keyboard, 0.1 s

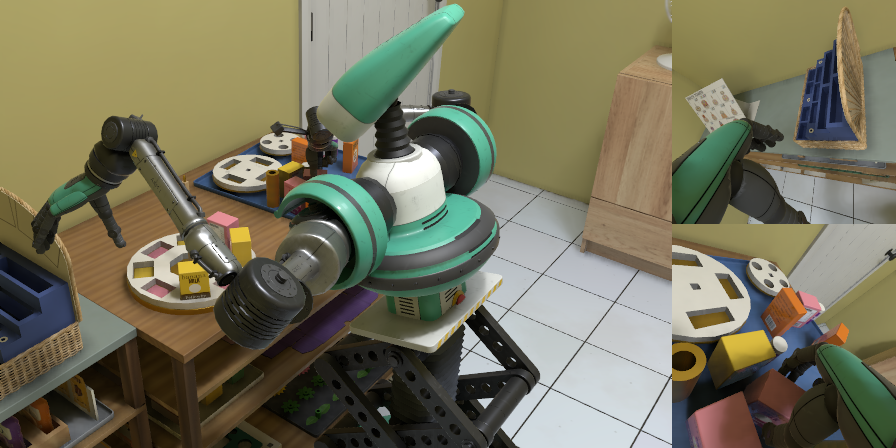R -37 914 1757, 0 100 0, 6 0 100, 56, tips 15 11 124, 24 82 125, 6 83 125, -10 40 66, -22 39 60. L -398 665 1039, 1 100 -1, 100 -1 -2, 96, tips 15 12 123, 21 -106 124, 4 -106 125, -13 -107 122, -28 -104 102. Base. Camera 1753, 1 52 86, 100 -2 0

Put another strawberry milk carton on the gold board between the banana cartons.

R> x17 thumb 0 5 0 index 0 -5 0 middle 0 -5 0
